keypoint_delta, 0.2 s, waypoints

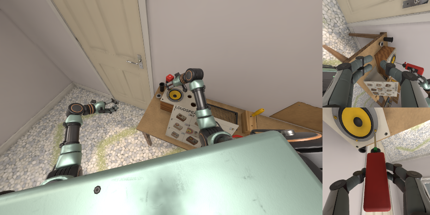R 63 564 532, -45 76 48, -72 1 -69, 35, tips 0 -26 145, 12 26 146, -12 26 146. L -315 639 398, 58 61 54, 44 -79 43, 17, tips 0 17 145, 12 -16 147, -12 -17 147. Base. Camera 1670, 0 86 51, 100 0 0

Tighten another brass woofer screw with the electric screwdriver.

R501479504493500491513500514t500537481i500471489m500470489 L500500500498504498502496501t500500500i500500500m500500500 B500500500
